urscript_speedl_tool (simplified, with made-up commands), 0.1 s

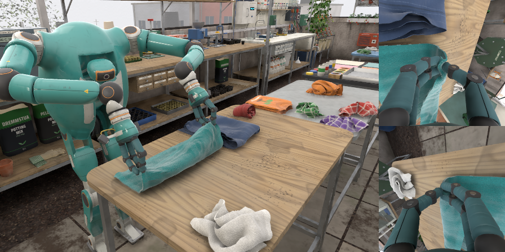R -149 425 680, 36 86 -35, -61 50 61, 0, tips 0 -7 144, 12 7 146, -12 4 146. L 81 400 960, 46 78 -42, 60 -62 -50, 0, tips 0 7 143, 12 -10 145, -12 -9 145. Base. Camera 1317, 0 39 92, 100 1 0

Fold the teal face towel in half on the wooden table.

right: speedl(in_tool([0.003, 0.071, -0.033, -0.20, -0.03, 0.02]), a=5)
right: rq_move(255)
right: set_thumb([0.000, 0.000, 0.000])
right: set_index([0.000, 0.000, 0.000])
right: set_middle([0.000, 0.000, 0.000])
left: speedl(in_tool([0.009, -0.093, -0.038, -0.01, -0.03, 0.04]), a=5)
left: rq_move(255)
left: set_thumb([0.000, 0.000, 0.000])
left: set_index([0.000, 0.000, 0.000])
left: set_middle([0.000, 0.000, 0.000])
set_base([0.000, 0.000, 0.00])
